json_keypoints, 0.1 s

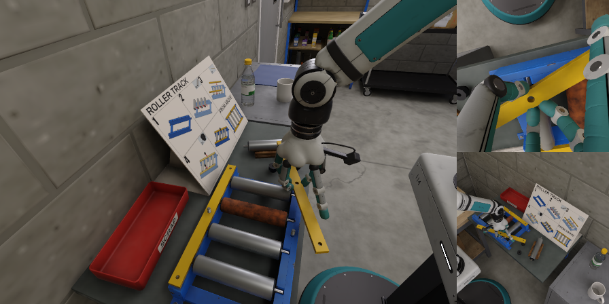R 422 7 102, 0 0 -100, 92 38 0, 20, tips 0 -21 147, 100 -33 140, 9 14 146, -10 14 145, -99 -32 141. Base. Camera 425 426 527, 29 -72 -63, -94 -34 -5
{"arm": {"points": [422.5, 6.6, 222.5, 403.5, -0.8, 102.5, 440.8, 14.8, 102.5], "thumb": [0.0, -20.8, 146.9], "index": [100.0, -32.8, 139.9], "middle": [9.0, 14.1, 145.8], "ring": [-9.7, 14.1, 145.3], "little": [-98.9, -32.2, 140.7]}, "base": [0.0, 0.0, 0.000]}

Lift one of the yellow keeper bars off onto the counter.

{"arm": {"points": [428.1, -47.5, 222.8, 417.4, -55.1, 102.8, 439.0, -40.9, 102.8], "thumb": [0.0, 0.4, 134.7], "index": [100.2, -32.5, 140.0], "middle": [9.1, -2.9, 137.8], "ring": [-9.8, -0.9, 138.3], "little": [-100.2, -32.3, 139.9]}, "base": [0.0, 0.1, 0.000]}
